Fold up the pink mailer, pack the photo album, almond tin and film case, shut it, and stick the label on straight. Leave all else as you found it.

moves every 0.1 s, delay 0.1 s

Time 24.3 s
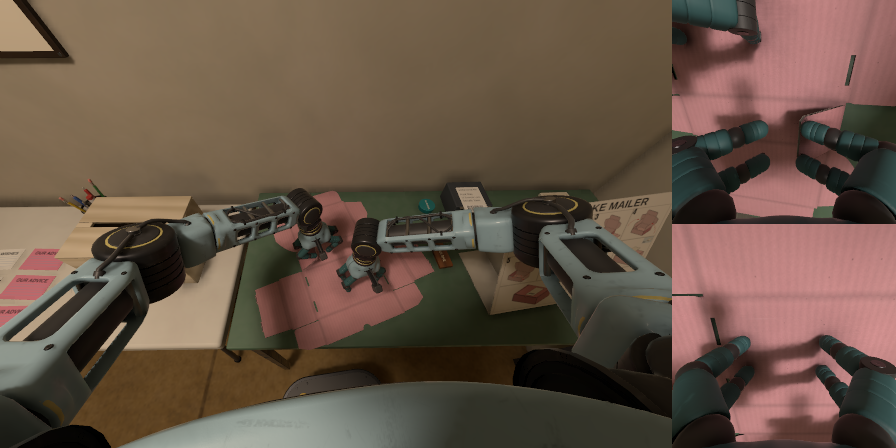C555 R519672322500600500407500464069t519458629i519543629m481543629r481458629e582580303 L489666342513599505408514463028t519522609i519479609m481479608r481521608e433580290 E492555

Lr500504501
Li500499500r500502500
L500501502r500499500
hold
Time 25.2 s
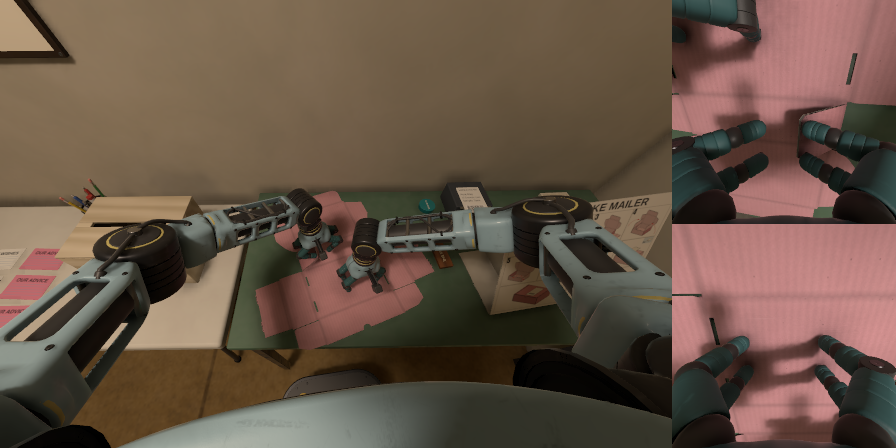C555 R518672322500600500407500464069t519457629i519543629m481543629r481457629e582580303 L489666342513599505408514463030t519523609i519477609m481477609r481523609e433581290 E492555

Rt500500501r500500501 L503509501
L505517502t500499500
L506523502r500500499
L503523501
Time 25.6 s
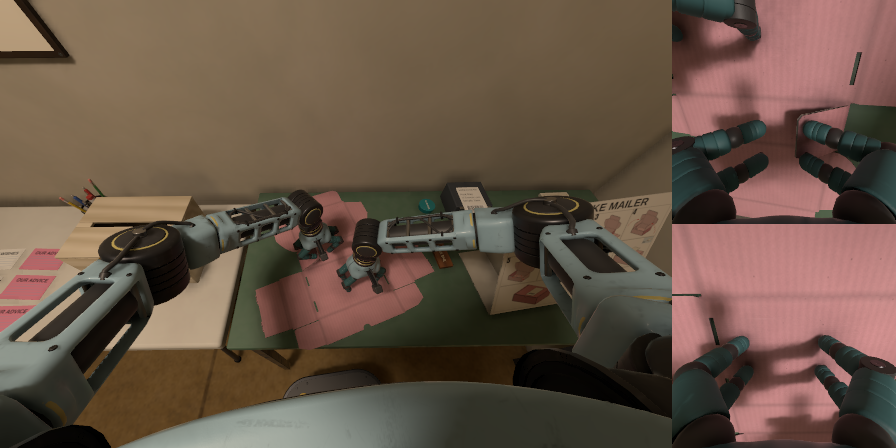C555 R518672322500600500407500464069t519457629i519543629m481543629r481457629e582580303 L490669343513599505408514463031t519523609i519477609m481477609r481523609e437583289 E492555

Rm500502500 L501517501
L500512500
Lt500501500
L500501500r500500501
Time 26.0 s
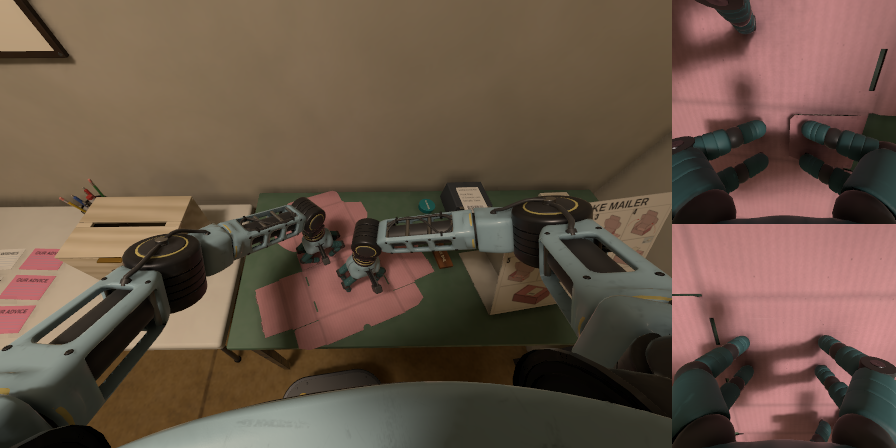C555 R518672323500600500407500464069t519457629i519543629m481543629r481457629e582580303 L491674343513599505408514463029t519522608i519477609m481477609r481522608e440585288 E492555

L498487499r500501501
Rm500503501 L494470498t500502502r500501502
Ri500502501 L487455494t500501501r500501501e458475508
Rr500499500 L481450487
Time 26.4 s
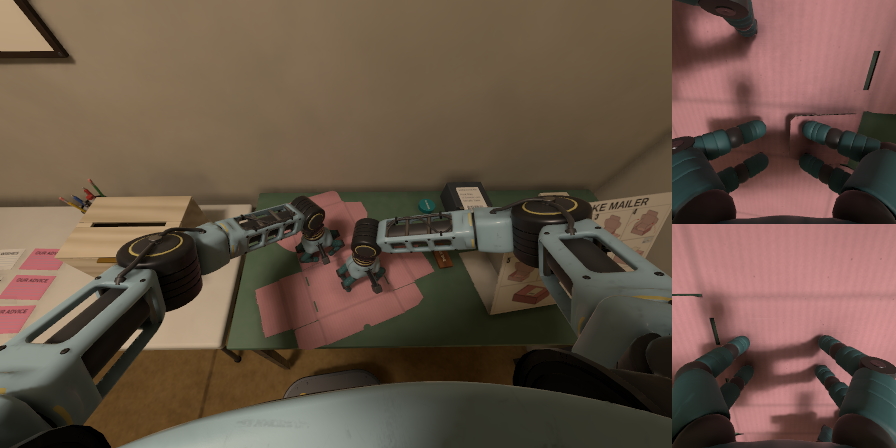C555 R518672322500600500407500464069t519457629i519543629m481543629r481457629e582580303 L490669342513599505408514463031t519524609i519477609m481477609r481523609e433581289 E492555

L478458472t500499500
L478469457
L480479445
L482486439
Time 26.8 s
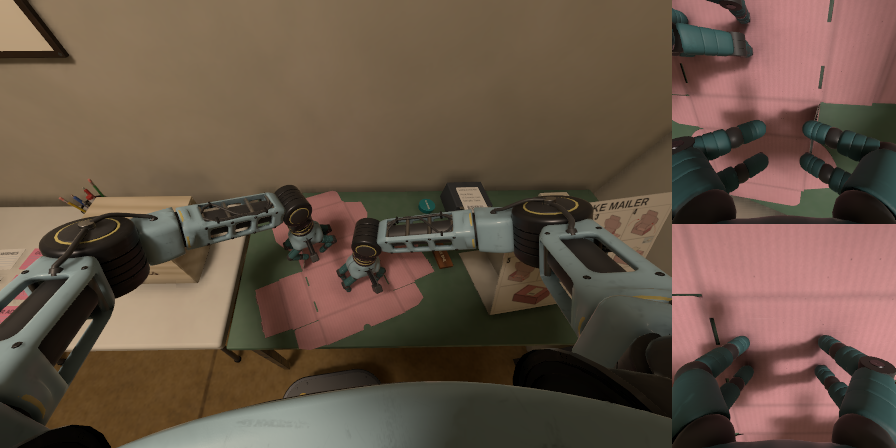C555 R518672322500600500407500464069t519457629i519543629m481543629r481457629e582580303 L483655333513599506408514463030t519523609i519477609m481477609r481523609e415574287 E492555

L484491437e461492481
L486495436
L491501435
L497507434
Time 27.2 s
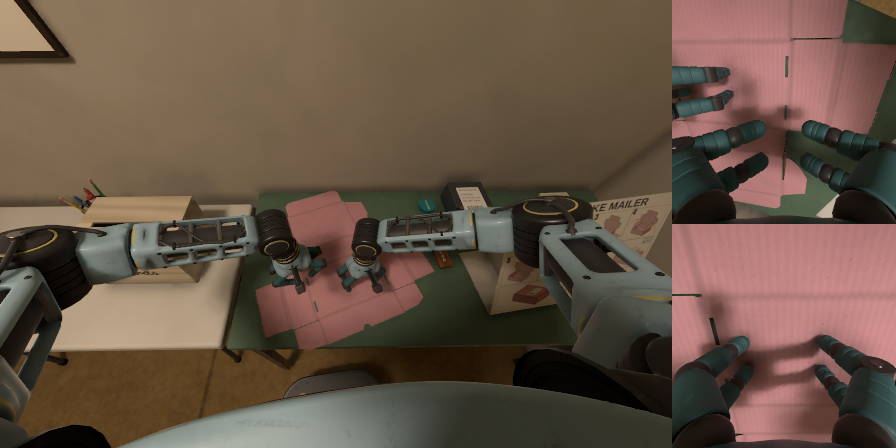C555 R518672323500600500407500464069t519457629i519543629m481543629r481457629e582580303 L478652312513599507408514463030t519523609i519477609m481477609r481523609e403573281 E492555

L502512434
L505517437
L505523445
L505529456e503519492
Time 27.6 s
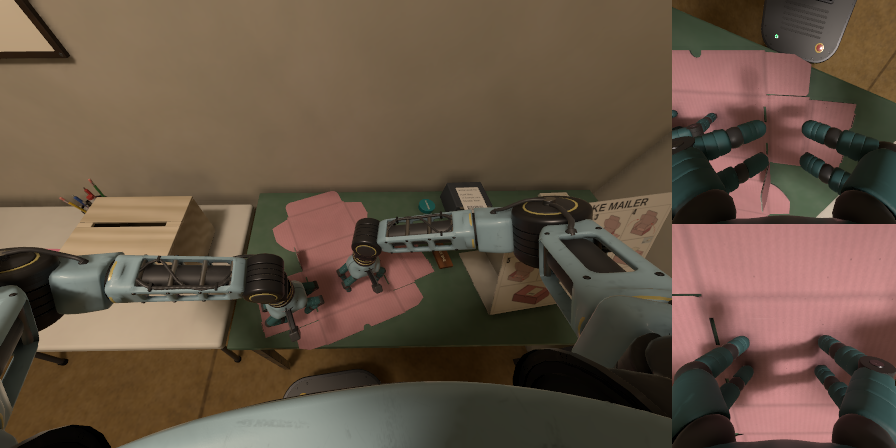C555 R518672323500600500407500464069t519457629i519543629m481543629r481457629e582580303 L478656290513599506408514463030t519523609i519477609m481477609r481523609e400578276 E492555

L504534473
Ri500503500r500499501 L502536487
L501526496
L500514499
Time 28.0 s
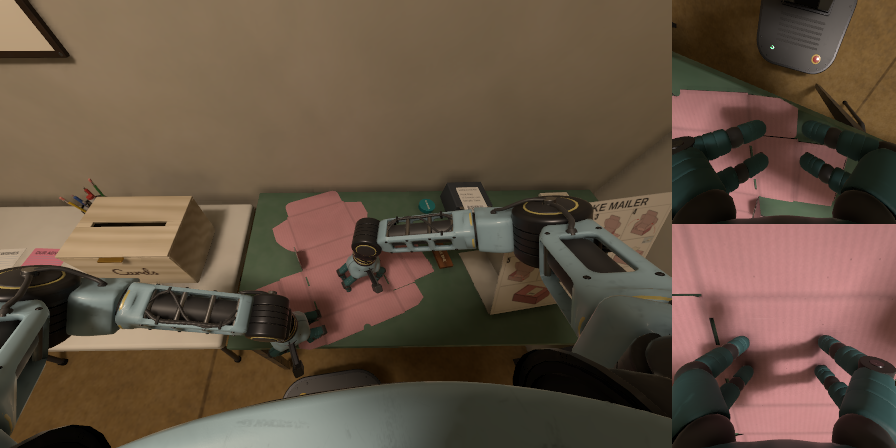C555 R518672323500600500407500464069t519457629i519543629m481543629r481457629e582580303 L479666281513599505408514463030t519523609i519477609m481477609r481523609e402583274 E492555

hold
Rm500504500
hold
hold
L500506501
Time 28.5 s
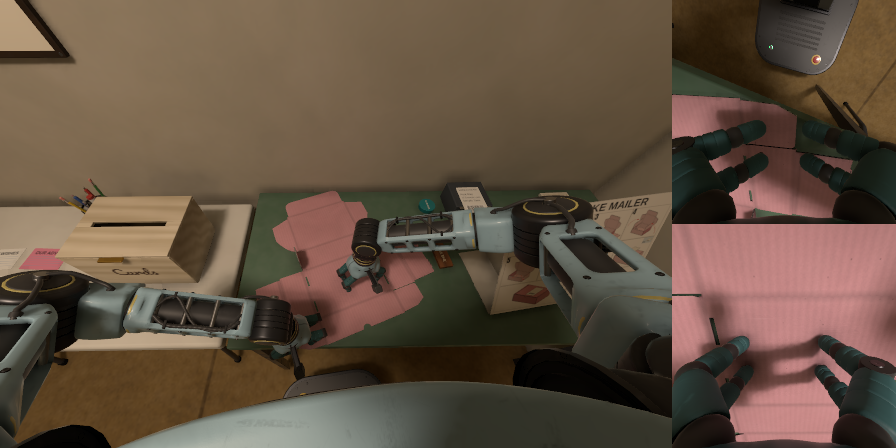C555 R518672323500600500407500464070t519457629i519543629m481543629r481457629e582580303 L479669281513599505408514463030t519523609i519477609m481477609r481523609e403584274 E492555

L500512501
L500516501500501500500
L500515501
L501513501
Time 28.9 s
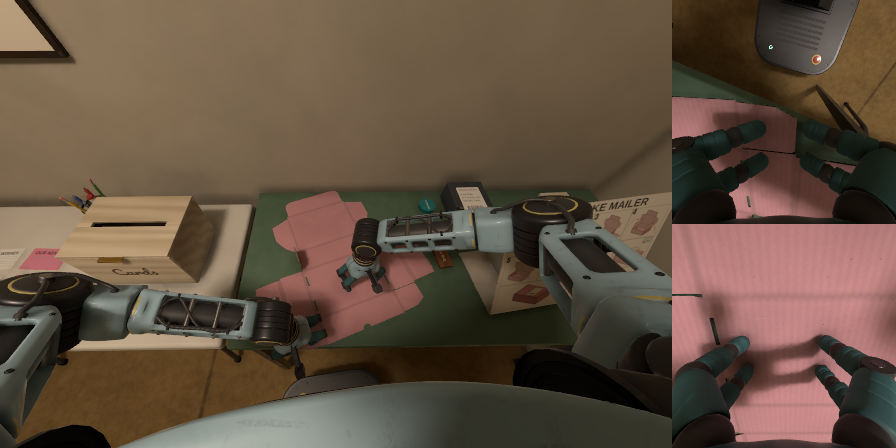C555 R518672323500600500407500464070t519457629i519543629m481543629r481457629e582580303 L479673281513599505408514464030t519523609i519477609m481477609r481523609e404586273 E492555

L502510501
L505507502
L508504504
L509501504
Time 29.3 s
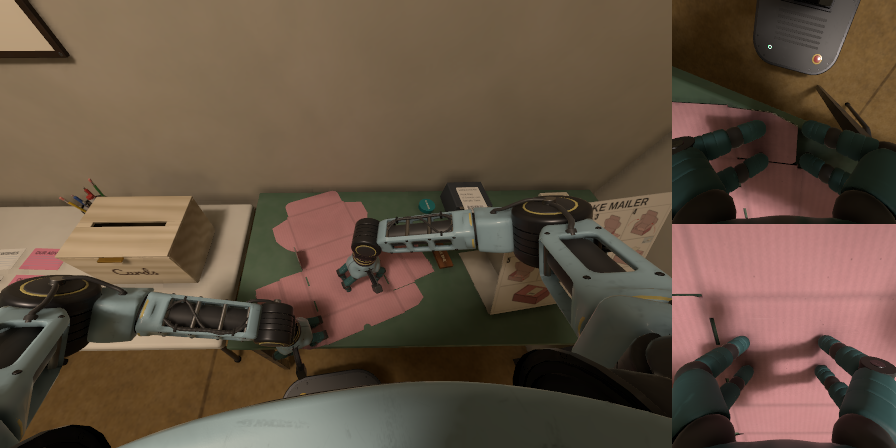C555 R518672323500600500407500464070t519457629i519543629m481543629r481457629e582580303 L480676282513599505408514464030t519523609i519477609m481477609r481523609e406588274 E492555

L508500504
L506495503
L505489502r500499500
L505483503t500498499r500498500
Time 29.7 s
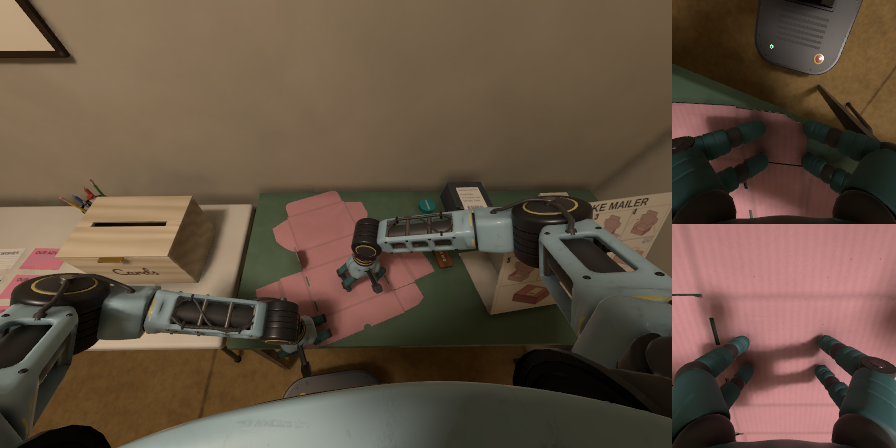C555 R519672323500600500407500464070t519457629i519543629m481543629r481457629e582580303 L482676283513599505408514464032t519525610i519477609m481477609r481525610e407588275 E492555

L508478504t500497498r500497499
L512476505r500496499
L517474507t500496498e508491512
Ri500504501m500505501 L522475509r500495498
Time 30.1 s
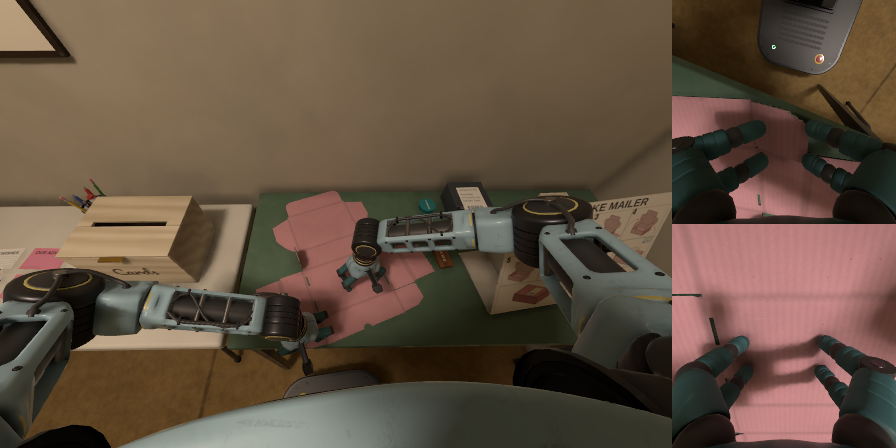C555 R519672323500600500407500464070t519457629i519543629m481542629r481457629e583580303 L484668283513599505408514464033t519526610i519477609m481477609r481526610e407585277 E492555

L528478512t500495497
Rr500501500 L534484514t500495498r500495499
Rt500501500 L537491515
L539500516t500497500r500497501
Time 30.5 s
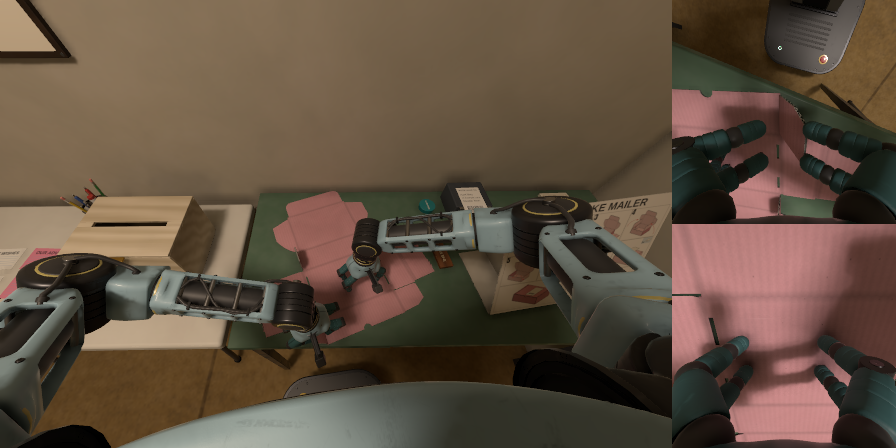C555 R519672323500600500407500464069t519457629i519543629m481542629r481457629e583580303 L493660287512599505408513464029t519522607i519477609m481477609r481522607e415584282 E492555

L538509516
Rm500505500 L535517515t500501501r500501502
Rr500499500 L530523513r500503503
L522526509t500504502r500504503
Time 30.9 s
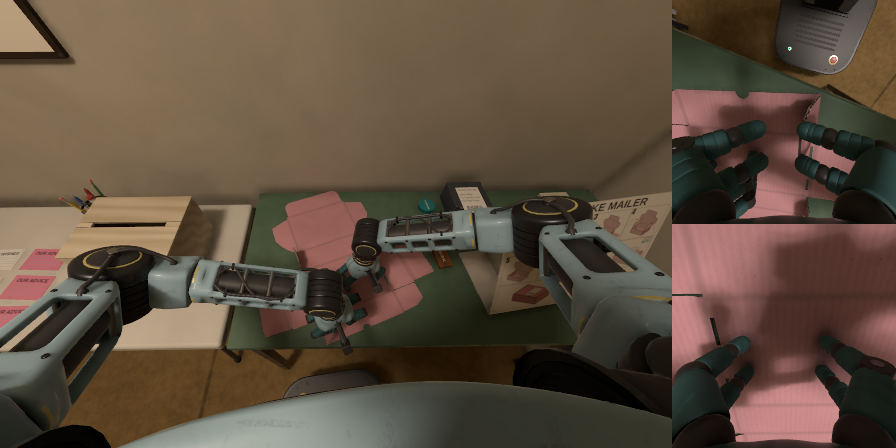C555 R518672323500600500407500463070t519458629i519544630m481544630r481458629e582580303 L504662291512599505408513464026t519518607i519477609m481477609r481518607e423587284 E492555

L514528506t500505502r500505503
L507526503t500504502r500505502e512508497
L503523501
Rm500504500 L500517501r500503501
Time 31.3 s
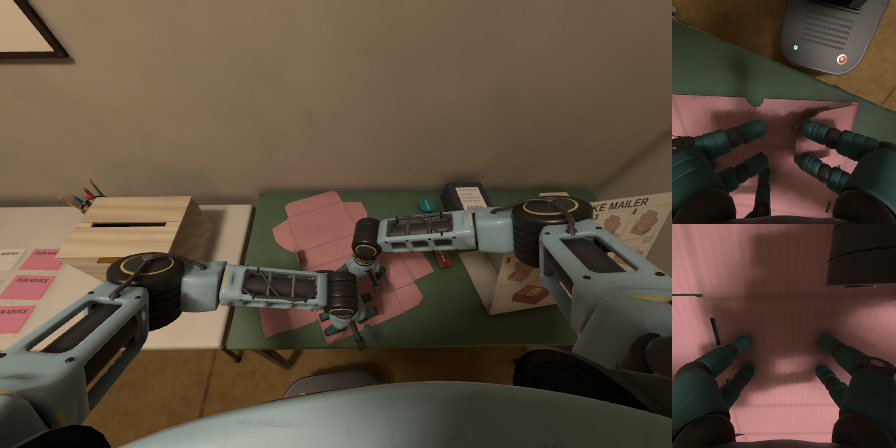C555 R518672323500600500407500464070t519458629i519544630m481544629r481458629e582580303 L510671293512599505408513464030t519523609i519477609m481477609r481522609e432591283 E492555

Rt499499500i500502500m500503500r500498501 L499511500
Lr500502501
L499502500
Rr500498501 L497488499
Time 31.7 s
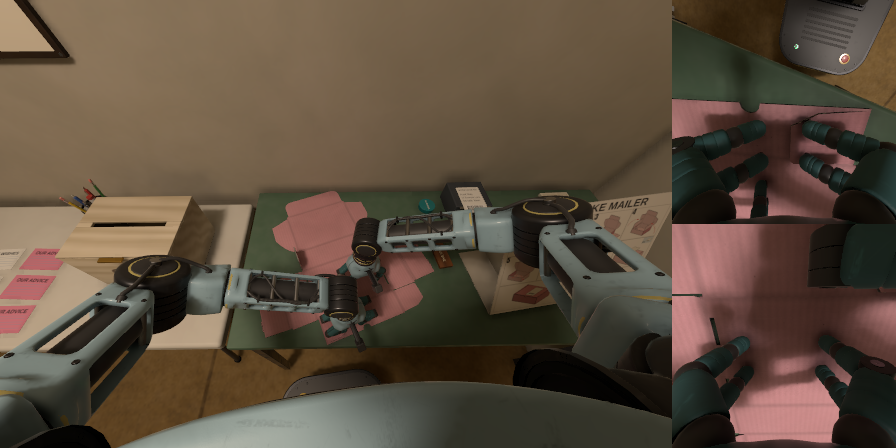C555 R518672323500600500407500464070t518457629i519543629m481543629r481457629e582580303 L510674294513599505408514464030t519522608i519477609m481477609r481523609e433592283 E492555

Rt500499501 L493471498
L486456495r500502501
L477451493
L463459493r500499499
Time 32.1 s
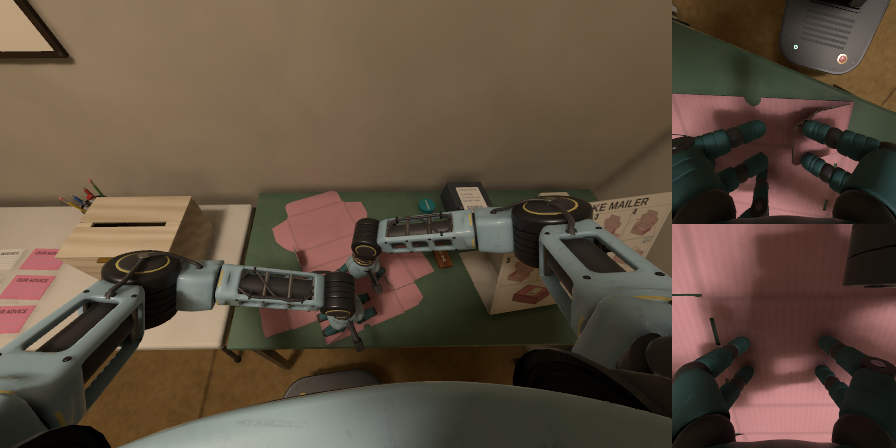C555 R518672323500600500407500464070t518457629i519543629m481543629r481457629e582580303 L508664292513599506408514464031t519523610i519477609m481477609r481525610e426587285 E492555

L450470494e449477494
L440482495r500498499e443477486
Rt501499501 L435489497e441477478
L433496501e443477472
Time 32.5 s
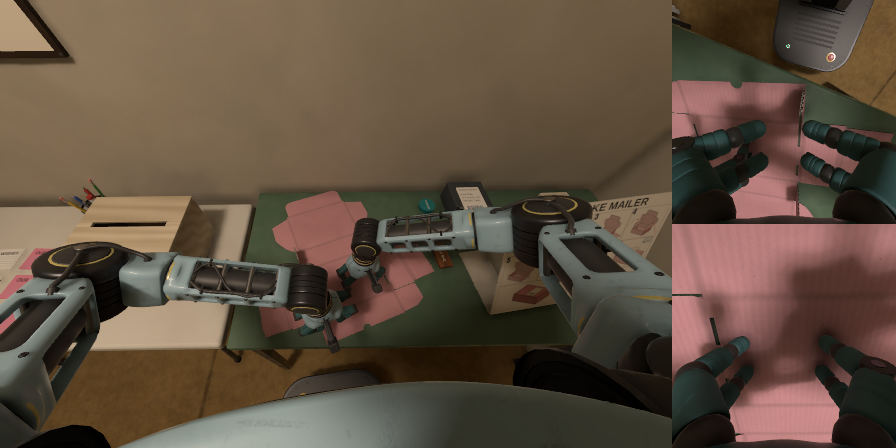C555 R518672323500600500407500464070t518457629i519543629m481543629r481457629e582580303 L494655290514599506408515464031t519523610i519477609m481477609r481524610e413581283 E492555

Rt501499500m500504501 L434502505
L436510512
Ri500503501 L440517517
L443523522
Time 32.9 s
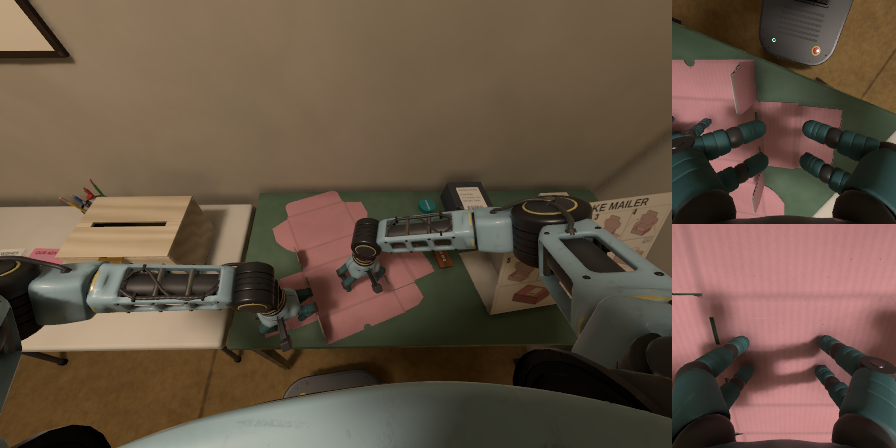C555 R518672323500600500407500463070t519456629i519543629m481543629r481457629e582580303 L469655292514599505408515464031t519523610i519477609m481477609r481523609e392573270 E492555

L449527522
L464532517
Rt501500500 L479534510
Rt500501500 L492526504
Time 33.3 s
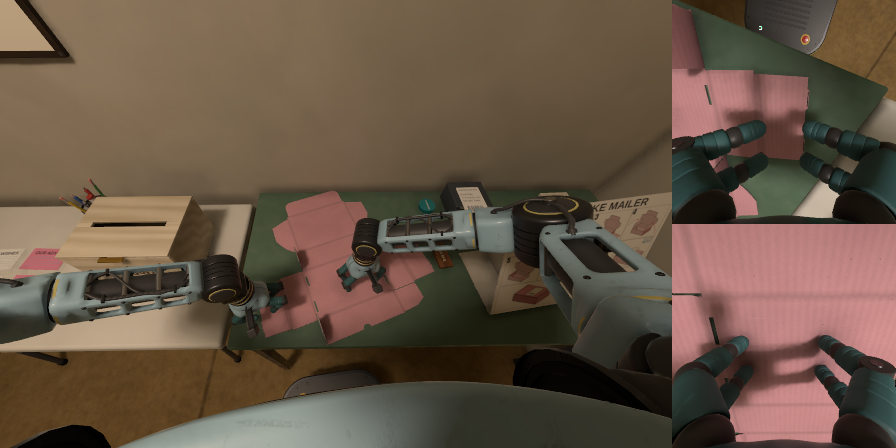C555 R519672323500600500407500463070t519456629i519543629m481543630r481456629e583580303 L455663299513599505408514464031t519523610i519477609m481477609r481523609e388572265 E492555

hold
hold
Rr500499500 L500501500
hold
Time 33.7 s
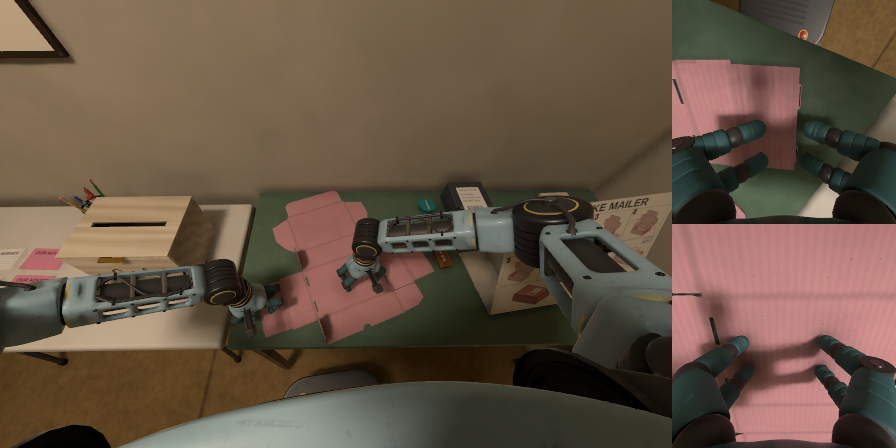C555 R518672323500600500407500463070t519457629i519543630m481543630r481457629e582580303 L452670299513599505408514464031t519523610i519477609m481477609r481523609e389575265 E492555

Ri500503500
L500503500
R501510498500500499500m500504500r500500501 L500509500
L500513500
Rm500504500 L501515501e505504504
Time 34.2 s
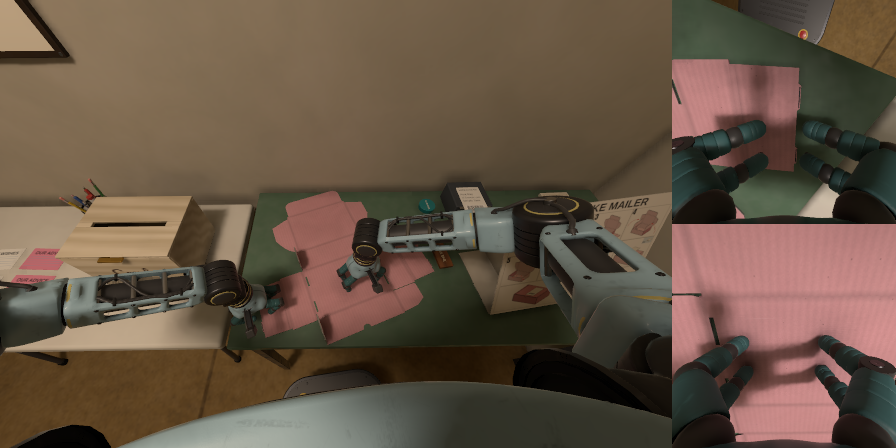C555 R518672323500600500407500463070t519457629i519543629m481543630r481457629e582580303 L452671299513599505408514464031t519523610i519477609m481477609r481523609e389575265 E492555

Rt499501501 L501513501
L501511501
L503507501
L505504502
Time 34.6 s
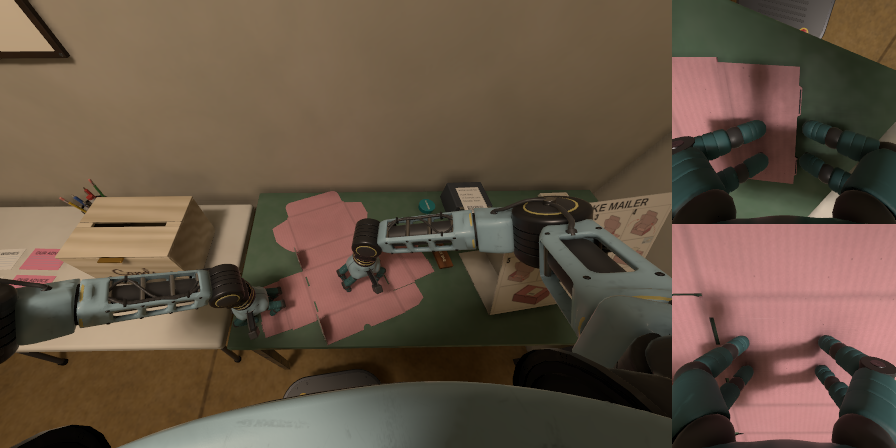C555 R519672323500600500407500463070t519457629i519543629m481543629r481457629e582580303 L452676300513599505408514464031t519523610i519477609m481477609r481523609e391577267 E492555

L508502503
L508501503
L508498503
L505492502
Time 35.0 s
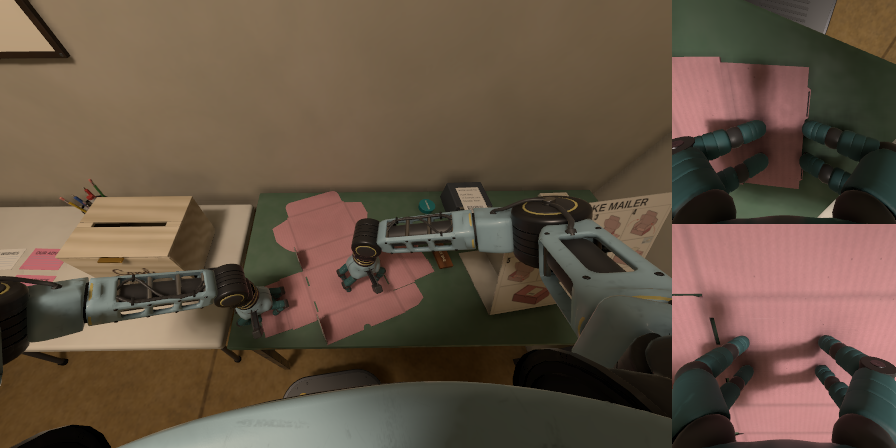C555 R519672323500600500407500464070t519457630i519543629m481543629r481457629e582580303 L454677300513599505408514464031t519523609i519477609m481477609r481523609e393578268 E492555

L506485502t500499500
L507479503
L510475504t500498499
Ri500503501 L515474506
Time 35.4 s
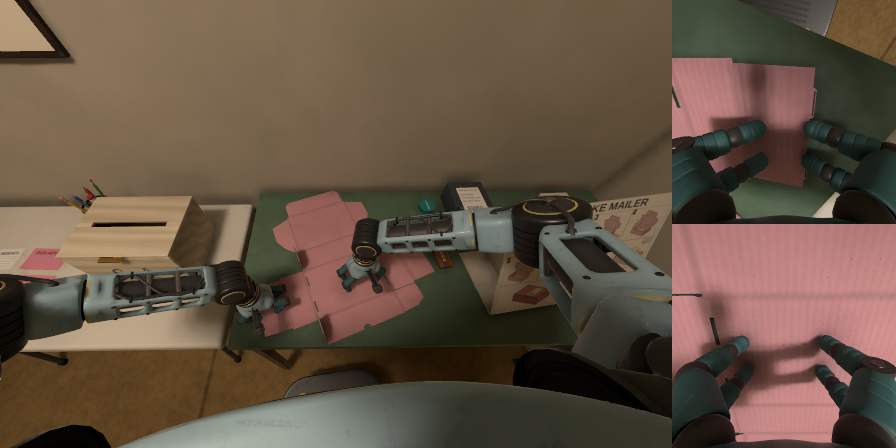C555 R519672323500600500407500464070t519457630i519543629m481543629r481457630e583580303 L456672301513599505408514464033t519525610i519477609m481477609r481525610e392576268 E492555

L520475508t500496498r500496498
Rt499502500 L525479510
L518481507501500497500t500495498r500495498
L503486501502500494500t500495498r500495498
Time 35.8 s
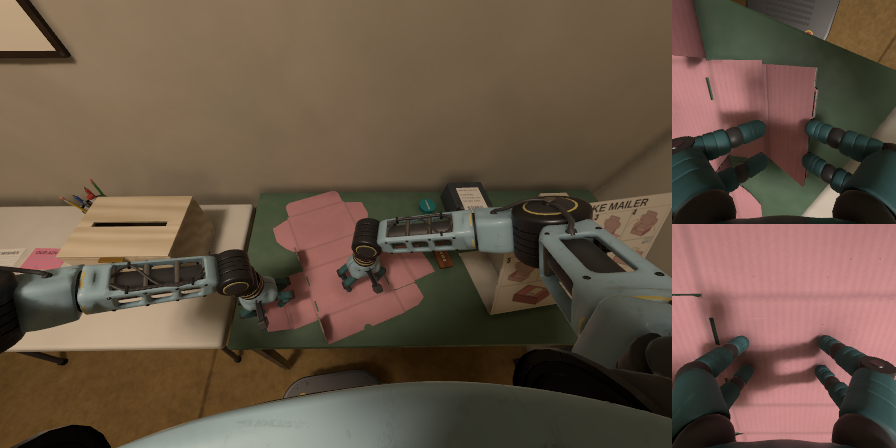C555 R519672323500600500407500464070t518456630i519543629m481543629r481456630e583580303 L461663303513599505408514464032t519525609i519477609m481477609r481525609e394574271 E492555

Rt500502500r500501500 L485496494504500489500
L473509490506500485500t500499500r500499500
L473522489506500484500t500502501r500501501
L480531492505500486500r500502501e487502476
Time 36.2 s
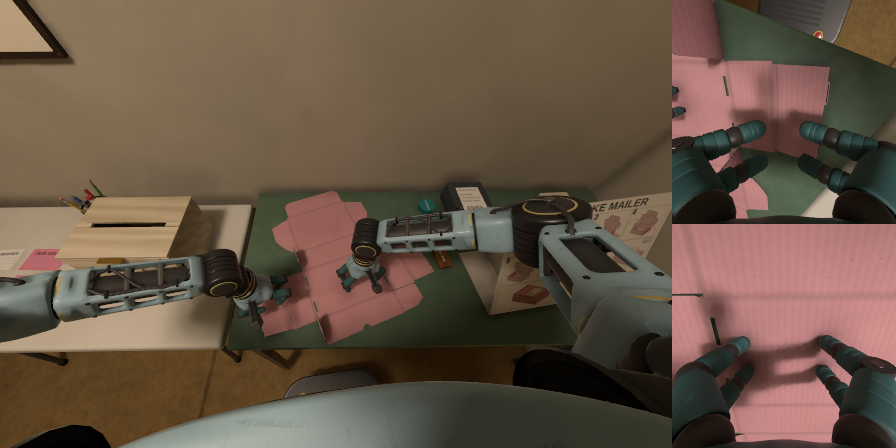C555 R518672322500600500407500463070t518458629i519544629m481544629r481458629e582580303 L458662302522597509410524465028t519521608i519477609m481477609r481521608e387573263 E492555

L490532496504500491500
L498528499
L506520502
Rm500503500 L513511505
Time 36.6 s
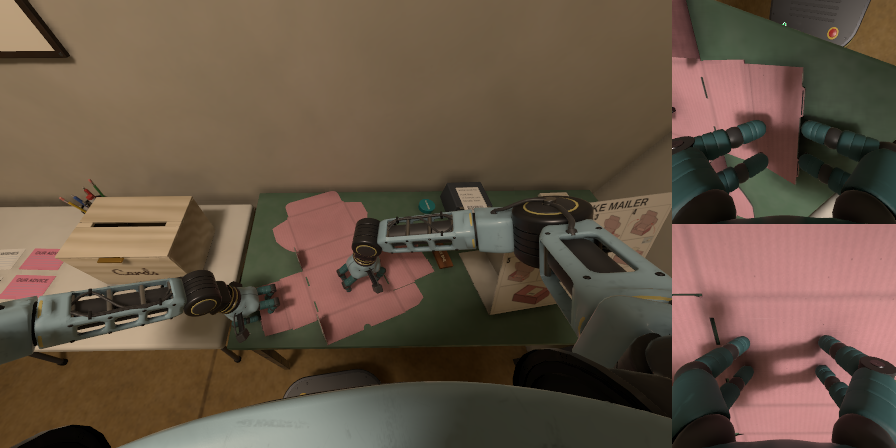C555 R519672323500600500407500463070t518457629i519543629m481544629r481457629e582580303 L454673300535593514413537466030t519523609i519477609m481477609r481523609e386575258 E492555

L517504507
Ri500502501m500502501 L520501508499500502500
Rr500500501 L518497507498500505500
L515490506497500508500
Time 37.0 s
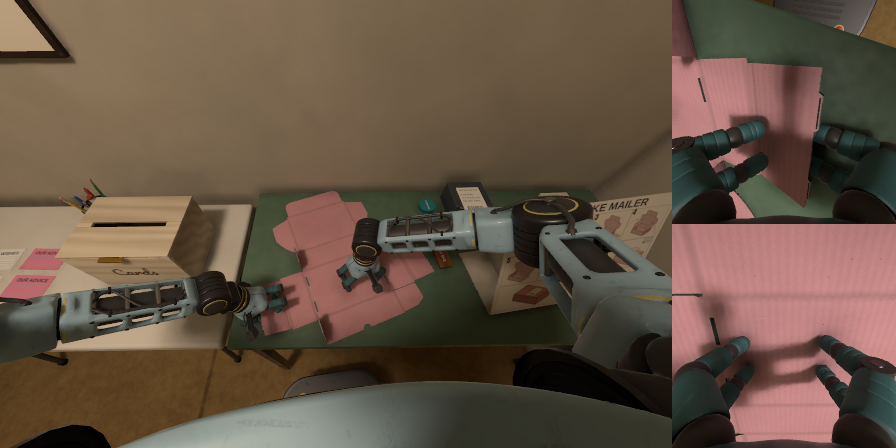C555 R519672323500600500407500463070t518457629i519543629m481544629r481457629e582580303 L459675302534593513413536466030t519523609i519477609m481477609r481523609e389578263 E492555

Rt501501500 L512481505496500510500
Rm500502500 L512472505496500511500
L517465506496500511500
L525458510496500509500e516487527
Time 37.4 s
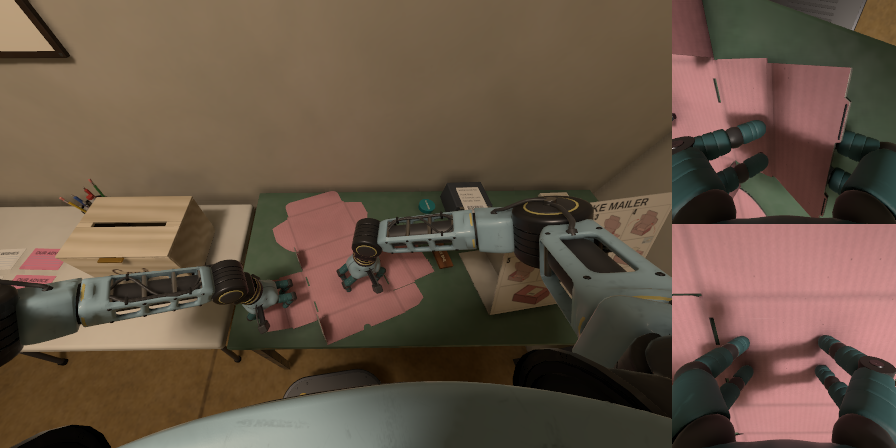C555 R519672323500600500407500463069t519457629i519543630m481543630r481457629e583580303 L463668304523597509410525465030t519523609i519477609m481477609r481523609e392577268 E492555

L536455514498500505500e520487530
L546456517500500499500
Rt500501501 L552464520502500495500
Ri500502500 L555476521503500493500
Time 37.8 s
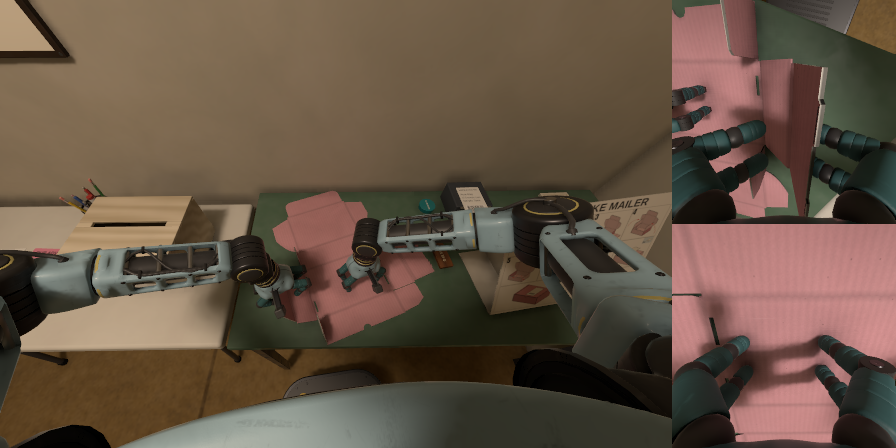C555 R518671323500600500407500463069t519457629i519543629m481543629r481457629e582580303 L475654308519598508409521464031t519523609i519477609m481477609r481523609e400573278 E492555

Rt500500501 L552489520503500492500
L547500517502500493500
L535504513502500494500
Rt499500500
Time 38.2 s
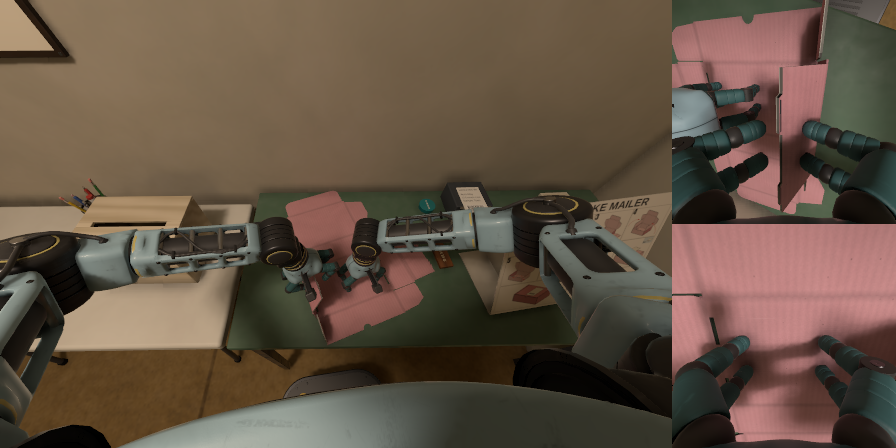C555 R518671322500600500407500463069t519457630i519543629m481543629r481457630e582580303 L492650315527596510411529465031t519523609i519477609m481477609r481523609e410576284 E492555

Rr500501500 L501496500501500499500
L483483494500500502500
Ri500502501 L474474490498500505500e479479496
L473470490497500508500
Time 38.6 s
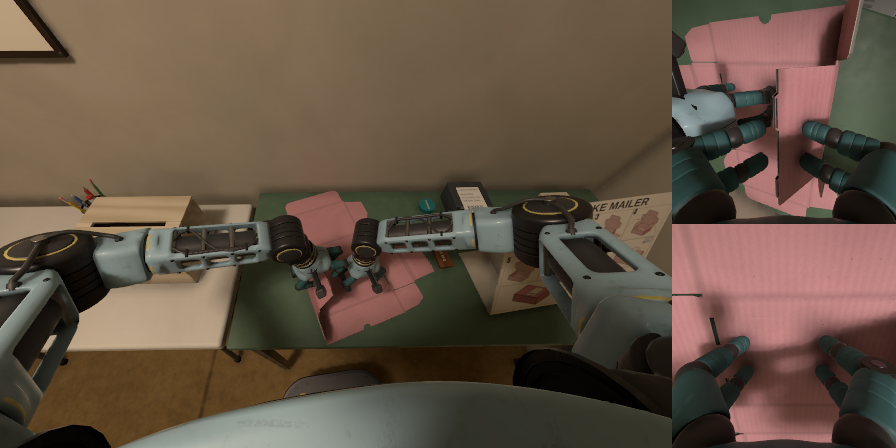C555 R518672322500600500407500463069t519457629i519543629m481544629r481457629e582580303 L492647315527596511411530465031t519523609i519477609m481477609r481523609e407574283 E492555

Rm500501501 L480475492496500508500
L488485496
hold
hold
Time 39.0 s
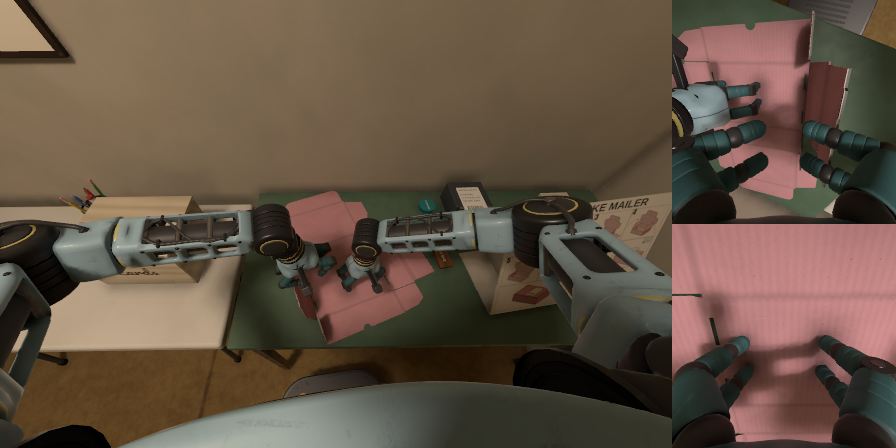C555 R518672322500600500407500463069t519457629i519543629m481543629r481457629e582580303 L485640312520598508409522464030t519523609i519477609m481477609r481523609e404569283 E492555

hold
L500500500
R501507499t500502496i500497493m500496493r500505493 L502500500500500502500t500504502i500496502m500496502r500504502
R501493499t500514484i500485483m500485483r500515483 L513502502498500507500t500516513i500483515m500483515r500517515
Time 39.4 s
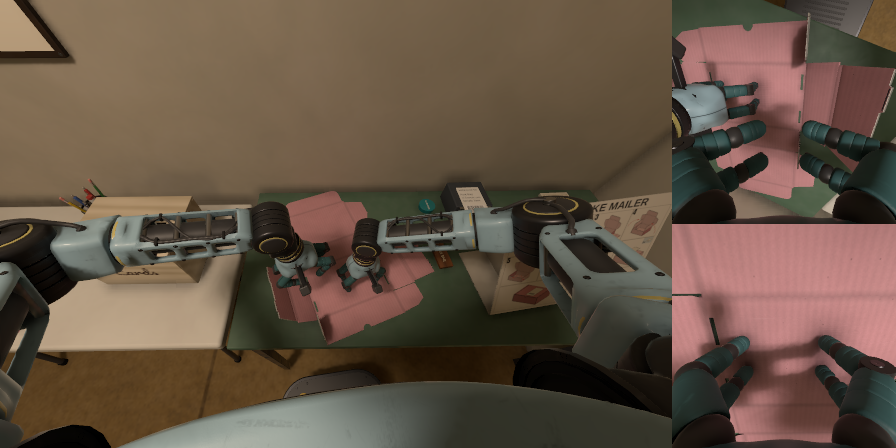C555 R519672322500600500407500464069t519457629i519543629m481544629r481457628e582580302 L485640312520598507409521464031t519524609i519476609m481477609r481523609e405569283 E492555

R502478501t500515484e506487504 L525506504495500513500t500517519i500481520m500480520r500520520
R510467515499500502500t500513486i500487486m500487486r500512486 L533514504494500515500t500512516r500516517
R521470529498500504500t500508491i500492491m500492491r500508491 L534524503495500514500
R530480544498500505500t500502498i500496498m500495498r500505498 L527534502497500510500t500503503i500497503
